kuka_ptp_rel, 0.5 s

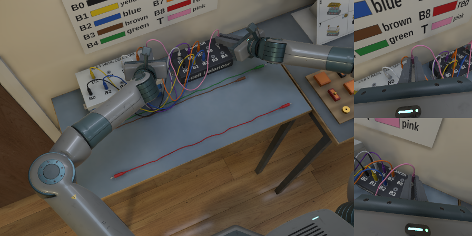R joints 100 49 -106 99 -132 33 57, 832 -243 94, 81 30 -50, 34 -94 0, 9. L joints 105 28 -104 95 -134 48 72, 837 43 157, 81 -29 -50, -34 -94 0, 9. Torso joints 569. Base. Camera 120 213 1101, 42 -16 -89, -40 -92 -3

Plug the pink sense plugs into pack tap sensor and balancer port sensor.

R: PTP_REL {A1 -1.70, A2 -0.03, A3 0.52, A4 -0.05, A5 -1.72, A6 -0.07, A7 0.76}
R: GRIP(0.2)
L: PTP_REL {A1 -1.59, A2 0.05, A3 0.16, A4 0.23, A5 -2.04, A6 0.06, A7 0.93}
L: GRIP(0.2)
